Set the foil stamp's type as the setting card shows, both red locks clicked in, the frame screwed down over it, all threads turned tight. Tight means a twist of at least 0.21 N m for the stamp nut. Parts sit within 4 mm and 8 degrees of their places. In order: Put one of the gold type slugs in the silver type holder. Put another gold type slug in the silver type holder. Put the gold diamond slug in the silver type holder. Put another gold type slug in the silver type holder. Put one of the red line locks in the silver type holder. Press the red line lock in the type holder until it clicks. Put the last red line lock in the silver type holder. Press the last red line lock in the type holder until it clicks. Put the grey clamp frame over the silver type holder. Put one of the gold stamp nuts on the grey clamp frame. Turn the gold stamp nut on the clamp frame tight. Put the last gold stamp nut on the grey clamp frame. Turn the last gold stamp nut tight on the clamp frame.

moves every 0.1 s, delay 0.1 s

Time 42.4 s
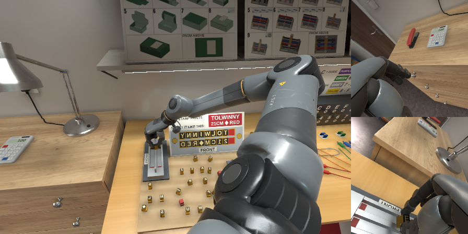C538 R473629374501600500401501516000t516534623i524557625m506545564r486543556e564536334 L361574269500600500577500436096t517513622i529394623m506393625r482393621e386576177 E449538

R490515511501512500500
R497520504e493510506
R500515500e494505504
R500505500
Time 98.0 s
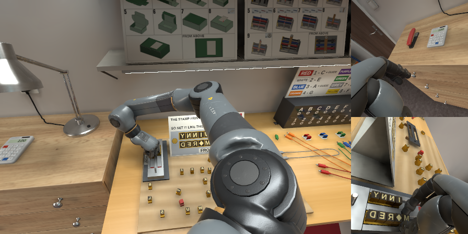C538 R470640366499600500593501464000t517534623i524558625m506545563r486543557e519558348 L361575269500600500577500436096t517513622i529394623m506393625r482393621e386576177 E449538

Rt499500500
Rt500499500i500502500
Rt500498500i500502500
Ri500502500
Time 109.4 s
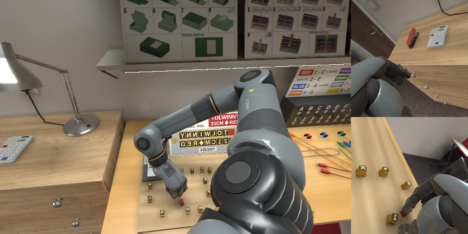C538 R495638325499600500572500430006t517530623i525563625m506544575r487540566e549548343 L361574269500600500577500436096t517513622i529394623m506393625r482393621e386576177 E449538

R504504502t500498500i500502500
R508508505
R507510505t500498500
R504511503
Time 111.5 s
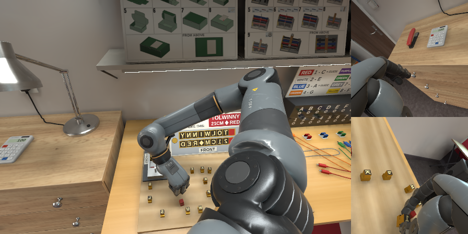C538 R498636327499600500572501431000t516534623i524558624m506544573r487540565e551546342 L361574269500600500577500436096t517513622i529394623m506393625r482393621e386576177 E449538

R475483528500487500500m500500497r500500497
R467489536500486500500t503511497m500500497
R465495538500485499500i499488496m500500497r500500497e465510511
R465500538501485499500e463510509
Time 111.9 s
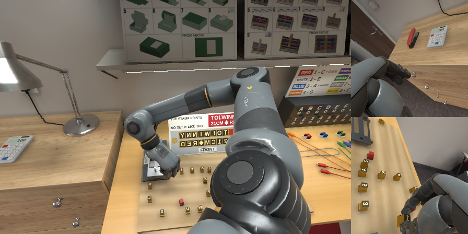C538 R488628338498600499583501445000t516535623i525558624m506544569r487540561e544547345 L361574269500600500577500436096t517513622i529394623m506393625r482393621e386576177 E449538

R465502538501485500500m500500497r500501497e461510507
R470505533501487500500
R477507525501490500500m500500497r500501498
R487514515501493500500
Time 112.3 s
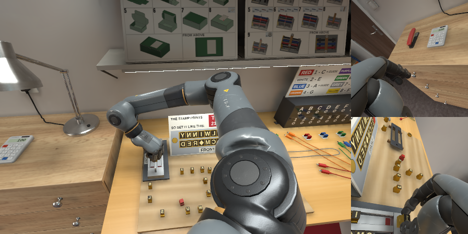C538 R474628354499600498593500464000t516535623i524558625m506544566r487541558e528551348 L361574269500600500577500436096t517513622i529394623m506393625r482393621e386575177 E449538

R496521506
R500519501501499501500m500501499r500501499
R501509500
R500502500
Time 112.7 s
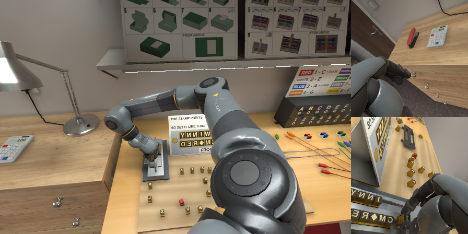C538 R470636358500600499595500470000t516535623i524558625m506544564r487542557e522555348 L361574269500600500577500436096t517513622i529394623m506393625r482393621e386575177 E449538

hold
hold
hold
R500500502500502500500
R500501504500504500500
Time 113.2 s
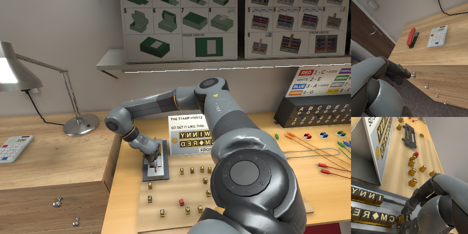C538 R470636358499600499595501470000t516535623i524558625m506545563r486542556e522555348 L361574269500600500577500436096t517513622i529394623m506393625r482393621e386575177 E449538

R500503503
R500506501
R500507500
R500506499
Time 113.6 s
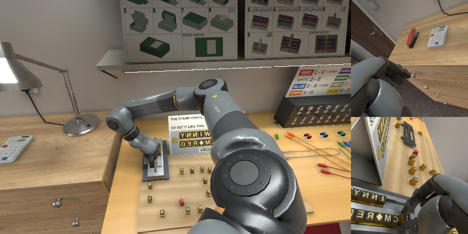C538 R470638359499600499594501466000t516535623i524558625m506545563r486542556e522556348 L361574269500600500577500436096t517513622i529394623m506393625r482393621e386575177 E449538

R500503500
R500501502
hold
hold
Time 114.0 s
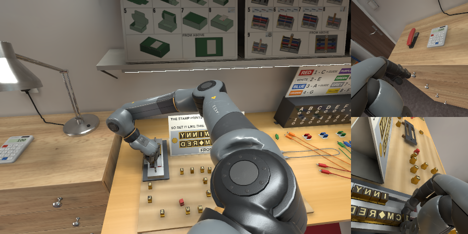C538 R470639359499600499594501467000t516535623i524558625m506545563r486542556e521557348 L361574269500600500577500436096t517513622i529394623m506393625r482393621e386575177 E449538

hold
hold
R500500500t503508498i499491497
Rt501503499i500497499
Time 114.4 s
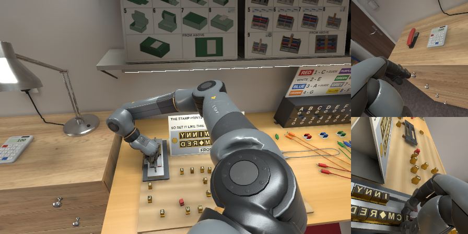C538 R470639359499600499594501467000t516535623i524558625m506545563r486542556e521557348 L361574269500600500577500436096t517513622i529394623m506393625r482393621e386575177 E449538

Rt500499500i500501500
Rt500499500i500501500
Rt500498500i500502500
Rt500498500i500502500
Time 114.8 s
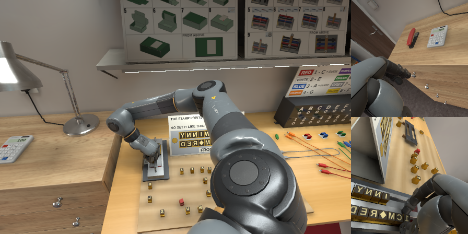C538 R470639359499600499594501467003t516533623i525560625m506545563r486542556e521557348 L361574269500600500577500436096t517513622i529394623m506393625r482393621e386575177 E449538

Rt500498500
Rm500500502r500499502
R500498500t501499500i500501500m500499506r500499505
R500488500t501499500m500498507r500500506
R502479498500502500500i500501500m500499507r500499506
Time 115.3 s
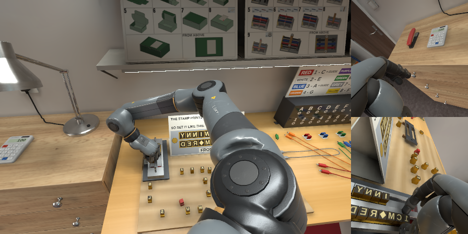C538 R470639359499600499594501467005t516531623i525562625m506544566r487541558e521557348 L361574269500600500577500436096t517513622i529394623m506393625r482393621e386575177 E449538

R510480489500510500500m500500506r500499505
R520487479500520500500r500499504
R531493469500530500500
R539496461499537500500
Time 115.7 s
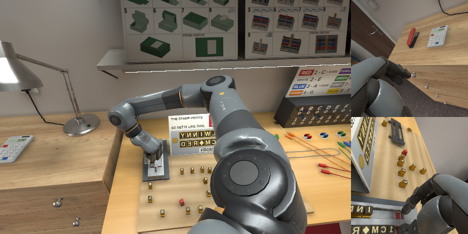C538 R474632355499600500588501452006t517530623i525562625m506543574r487540565e529553348 L361574269500600500577500436096t517513622i529394623m506393625r482393621e386575177 E449538

R542498457499540500500r500500501
R542500456499541500500
R542501456499541500500
R542502456499540500500
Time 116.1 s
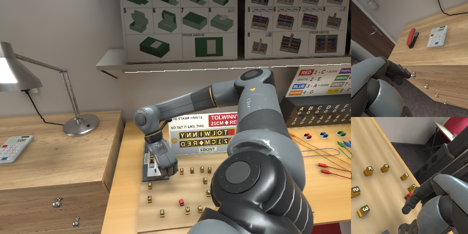C538 R491630337499600501548501412006t517530623i525563625m506543574r487540567e551545342 L361574269500600500577500436096t517513622i529394623m506393625r482393621e386575177 E449538

R541506456499540501500
R539510458499539501500 L500500499
R529514469499533500500
R518517482499524500500
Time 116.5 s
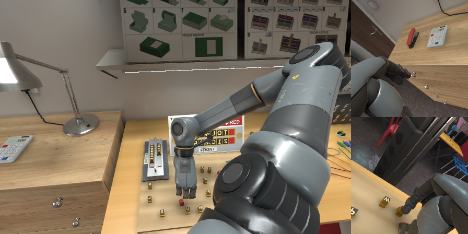C538 R509633319500600502490502400006t517530623i525563625m506543574r487540567e568527326 L361574269500600500577500436096t517513622i529394623m506393625r482393621e386576177 E449538

R509512492499512500500
R503505498500504501500
hold
R501499500500500500500
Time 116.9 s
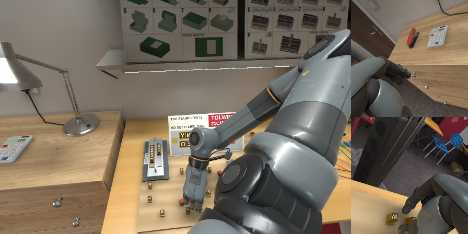C538 R514638314500600502469502405006t517530623i525563625m506543574r487540567e570522322 L361574269500600500577500436096t517513622i529394623m506393625r482393621e386575177 E449538

hold
R500500500
L500500501
hold
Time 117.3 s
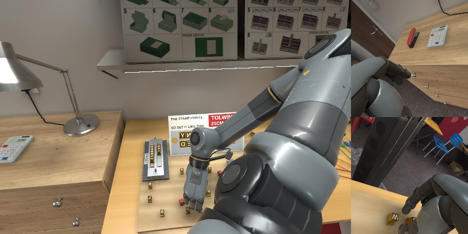C538 R514638314500600502469502405006t517530623i525563625m506543574r487540567e570522322 L361574269500600500577500436096t517513622i529394623m506393625r482393621e386576177 E449538

R502502498t500498500i500502500
R506505495
R507508495t500498500
R505511497
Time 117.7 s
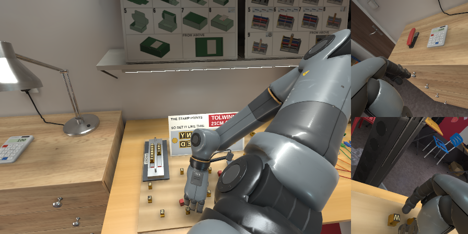C538 R515639313500600502469502405008t517529623i525564625m506543574r487540567e570522322 L361574269500600500577500436096t517513622i529394623m506393625r482393621e386576177 E449538

R503511499
R501508500
R500504500
hold
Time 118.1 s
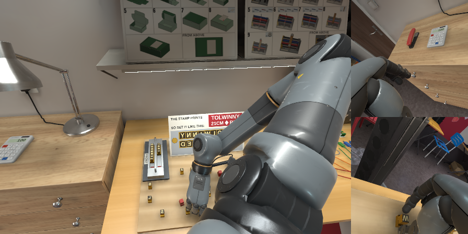C538 R517643312500600502469502405009t516528623i525564625m506543574r487540567e570525324 L361574269500600500577500436096t517513622i529394623m506393625r482393621e386576177 E449538

hold
hold
hold
Rt500505500i499495500
hold
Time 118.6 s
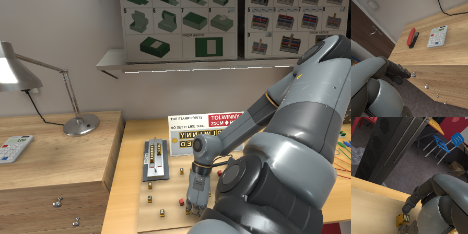C538 R517643312500600502469502405009t516528623i525564625m506543574r487540567e570525324 L361574269500600500577500436096t517513622i529394623m506393625r482393621e386576177 E449538

Ri499494500
Rt500504500i499494500
Rt500504500
Rt501502500i500496499
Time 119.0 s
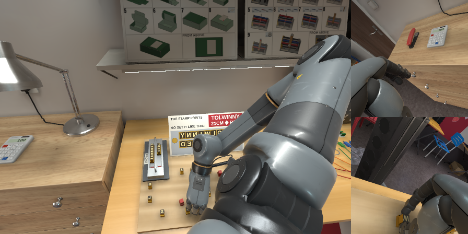C538 R517643312500600502469502405002t516533624i525559626m506543574r487540567e570525324 L361574269500600500577500436096t517513622i529394623m506393625r482393621e386576177 E449538

Rt501506498i499492497m500500499r500500498
R500501500t502511496i499488494m500500497r500500497
R500493500t502513495i499487494
R500478500t502514496i499487495m500500497r500500497e506486486
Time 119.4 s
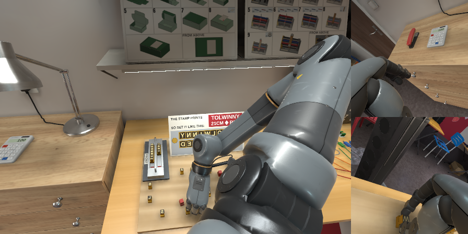C538 R517643312500600502469502405000t516533623i524557625m506544573r487541565e570525324 L361574269500600500577500436096t517513622i529394623m506393625r482393621e386576177 E449538

R497471504500504500500m500500497r500500497
R493473509500513500500m500500497
R486478520499522500500i499486495m500500497r500500497
R477484533499529500500
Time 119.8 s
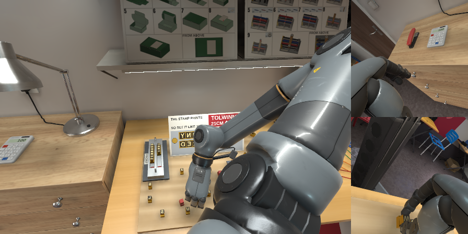C538 R515633315500600502460502408000t515535623i524557625m506544569r487541562e572518317 L361574269500600500577500436096t517513622i529394623m506393625r482393621e386576177 E449538

R471490542500532500500t504512496m500500497r500500497
R470494544500533500500
R469496544500534501500
R469498543501534501500t504513496m500501498r500501498
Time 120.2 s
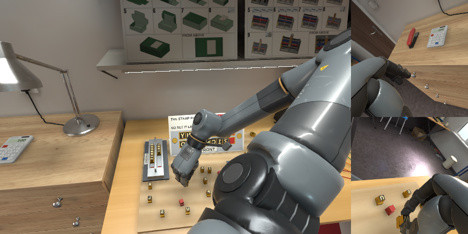C538 R504628331501600501423501436000t515534623i524557625m506544566r487541559e573518317 L361574269500600500577500436096t517513622i529394623m506393625r482393621e386576177 E449538

R469500543501534500500
R469501544501534500500
R469502545501534500500m500501499r500502499
R469503544501534500500
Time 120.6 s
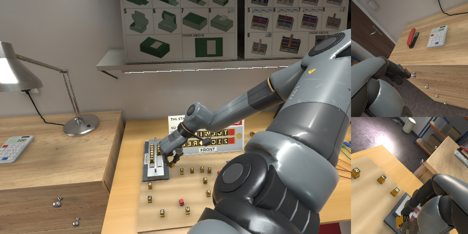C538 R491627351501600501402501482000t516534623i524557625m506545564r487541557e570523323 L361574269500600500577500436096t517513622i529394623m506393625r482393621e386576177 E449538

R473505538501531500500
R479507528501524501500
R486511517501515501500
R494518507
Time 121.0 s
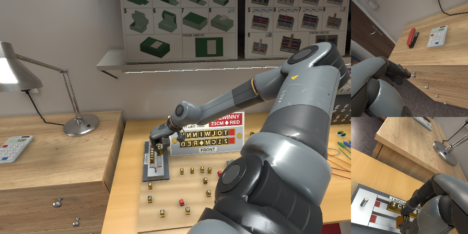C538 R480629367501600501403501526000t516534623i524557625m506545564r486543556e567530329 L361574269500600500577500436096t517513622i529394623m506393625r482393621e386576177 E449538

R499518501
R501510499501500500500
hold
hold
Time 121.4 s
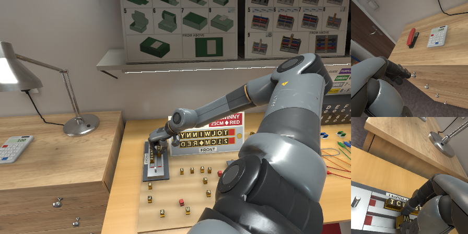C538 R478636368500600501405500531000t516534623i524557625m506545564r486543556e565535332 L361574269500600500577500436096t517513622i529394623m506393625r482393621e386576177 E449538

hold
hold
R499500502500502500500
R498501504500503500500
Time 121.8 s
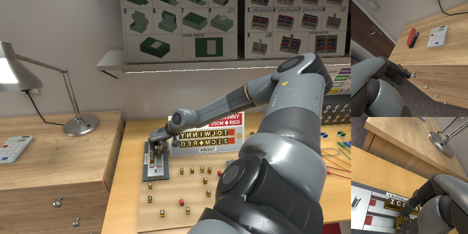C538 R479636368500600502405500531000t515534623i524557625m506545564r486543556e565535332 L361574269500600500577500436096t517513622i529394623m506393625r482393621e386576177 E449538

R499504503
R500506500
R500507500
R500506500
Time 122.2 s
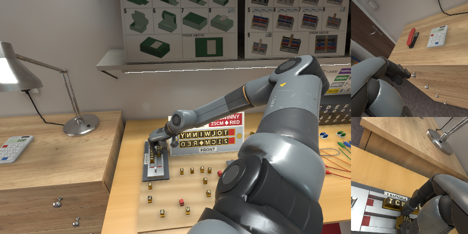C538 R478637369500600502406500534000t515534623i524557625m506545564r486543556e565537333 L361574269500600500577500436096t517513622i529394623m506393625r482393621e386576177 E449538

R500504501
R500501502
hold
hold
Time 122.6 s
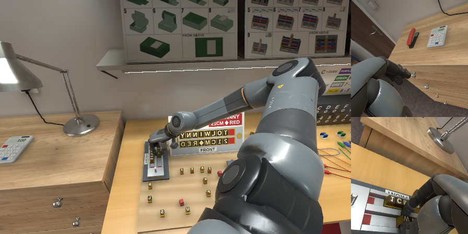C538 R478639370500600502406500534000t515534623i524557625m506545564r486543556e564538334 L361574269500600500577500436096t517513622i529394623m506393625r482393621e386576177 E449538

Rt504510497i499490496
Rt501503499i499496499
Rt500499500i500501500
Rt500499500i500501500
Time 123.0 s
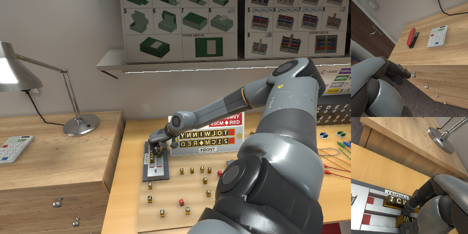C538 R478639370500600502406500534001t515533623i524557625m506545564r486543556e564538334 L361574269500600500577500436096t517513622i529394623m506393625r482393621e386576177 E449538

Rt500499500i500502500
Rt500498500i500502500
Rt500496500i500504500
Ri500505500
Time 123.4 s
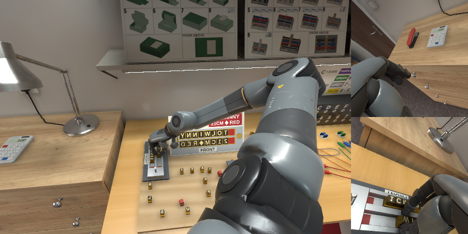C538 R478639370500600502406500534004t515531623i525559625m506545564r486543556e564538334 L361574269500600500577500436096t517513622i529394623m506393625r482393621e386576177 E449538

Rt500499500
Rt500502500i500505500
R500499500
R499490500i500505501
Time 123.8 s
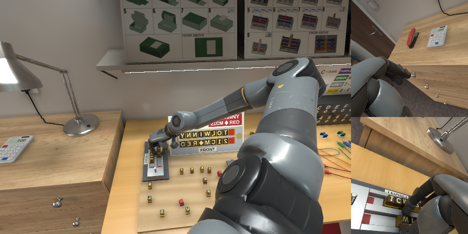C538 R478639370500600502406500534007t515530623i525560624m506545564r486543556e564538334 L361574269500600500577500436096t517513622i529394623m506393625r482393621e386576177 E449538

R500480500500499500500
R508481497500493500500i500500501
R517488494500487500500t501500500i500499500m500499505r500498504
R525494493500482500500t501499500m500498507r500499505
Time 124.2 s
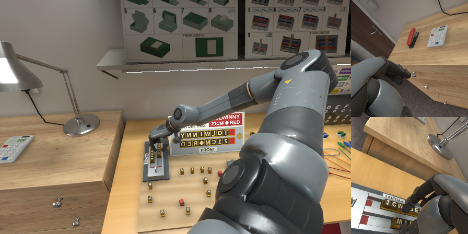C538 R480632369501600502404500527007t515531623i525564626m506545564r486543556e566533331 L362574269500600500577500436096t517513622i529394623m506393625r482393621e386576177 E449538

R533497491500475500500i500499499m500498507r500499505
R538497489500470500500t501499500m500500506r500499506
R543498488500466500500m500500504r500499505
R548500486500464500500m500501503r500499504
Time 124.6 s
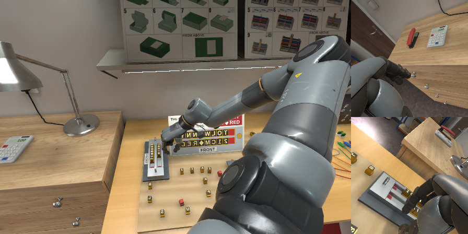C538 R495630365501600502401501488007t516530623i525563625m506544572r487541563e568526326 L361574269500600500577500436096t517513622i529394623m506393625r482393621e386576177 E449538

R550501485500462500500m500500502r500499502
R550503485499462499500
R550507485499462499500r500500501
R548511486500463499500
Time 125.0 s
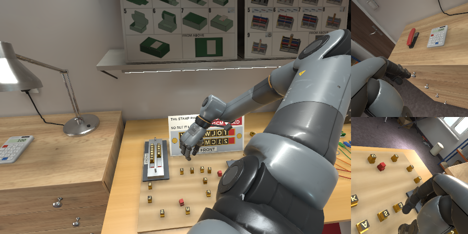C538 R516631358500600502423501437007t517530623i525563625m506544575r487540566e569523324 L361574269500600500577500436096t517513622i529394623m506393625r482393621e386576177 E449538

R536516489500469498500
R523518493499477498500
R511513497499487499500
R504505499500495499500
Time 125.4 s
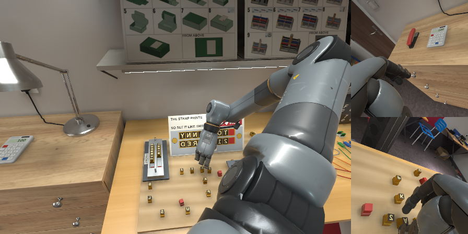C538 R529637354499600501454501411007t517530623i525563625m506544575r487540567e568526326 L361574269500600500577500436096t517513622i529394623m506393625r482393621e386576177 E449538

hold
hold
hold
hold
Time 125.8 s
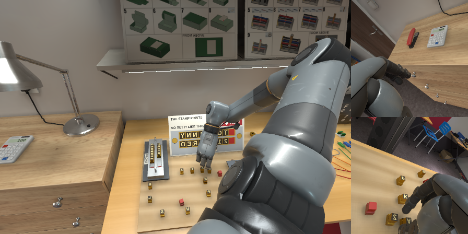C538 R530637353500600502456502410007t517530623i525563625m506544575r487540567e568527327 L361574269500600500577500436096t517513622i529394623m506393625r482393621e386576177 E449538

R503504498t500498500i500502500
R507508495
R506510494
R504511496
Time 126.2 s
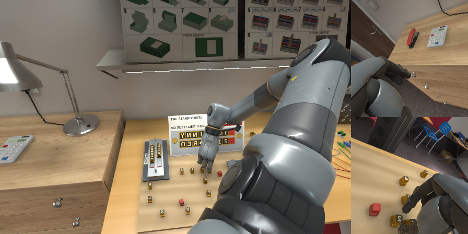C538 R532640352500600501456501410009t517528623i525565625m506544575r487540567e569527326 L361574269500600500577500436096t517513622i529394623m506393625r482393621e386576177 E449538

R502509499
R500506500
R499504500
R500501500
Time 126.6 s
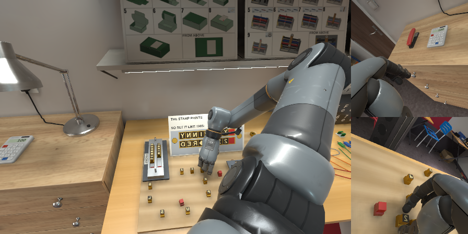C538 R532643351500600502456501410010t517528623i525565625m506544575r487540567e568529327 L361574269500600500577500436096t517513622i529394623m506393625r482393621e386576177 E449538

hold
hold
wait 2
Rt500505500i499496500
hold
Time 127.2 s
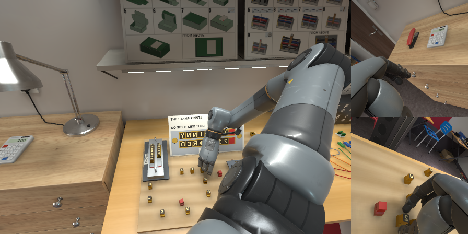C538 R532643351500600502456502410010t517528623i525565625m506544575r487540567e568529328 L361574269500600500577500436096t517513622i529394623m506393625r482393621e386576177 E449538

Rt500505500
Rt500504500i499496500
Rt500504500i499496500
Rt500502500i499496500
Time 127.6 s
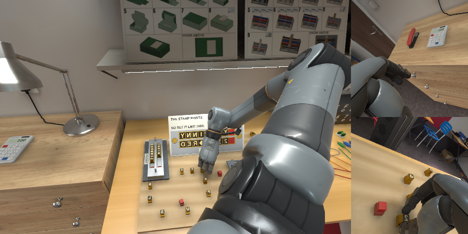C538 R532643351500600502456502410002t517533624i525561625m506544575r487540567e568529328 L361574269500600500577500436096t517513622i529394623m506393625r482393621e386576177 E449538

R500492500t501502499i500498499
R500479500t501507497i499493497m500500498r500500498
R496471500500495500500t502513496i499489495m500500497r500500497
R490473500500486500500i499488495
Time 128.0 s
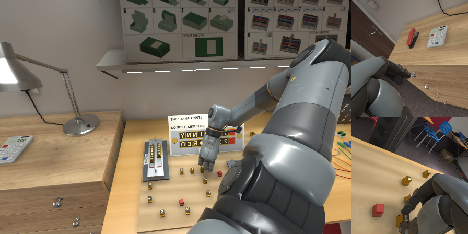C538 R532639351500600502456502410001t517534623i525559625m506544575r487540566e569526326 L361574269500600500577500436096t517513622i529394623m506393625r482393621e386576177 E449538

R478479500499477500500i499489496m500500497r500500497
R464484502499469500500m500500497r500500497
R455489504500464500500m500500497
R452493504500463499500m500500497r500500497
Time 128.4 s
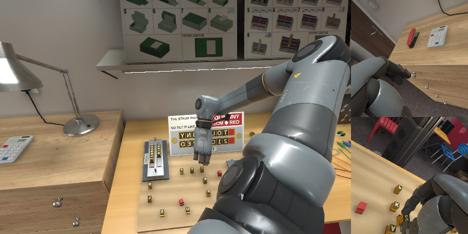C538 R522629352499600501487501401000t516535623i525558624m506544571r487540562e567528328 L361574269500600500577500436096t517513622i529394623m506393625r482393621e386576177 E449538

R451496503500463499500e472541529
R451498502500463500500m500500497r500500497
R450499502500463500500
R451501502500463500500m500500497r500501498
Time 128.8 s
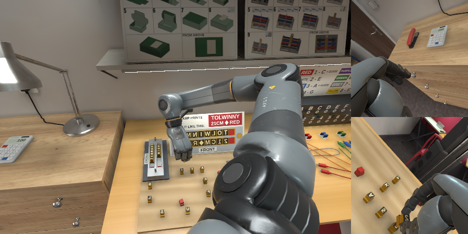C538 R501627353499600500542500409000t516536623i525558624m506544567r487540559e557544339 L361574269500600500577500436096t517513622i529394623m506393625r482393621e386575177 E449538

R450502503501463500500
R451503502501463500500
R457505501501467500500m500501499r500501499e453506508
R468507500500474500500e460494505
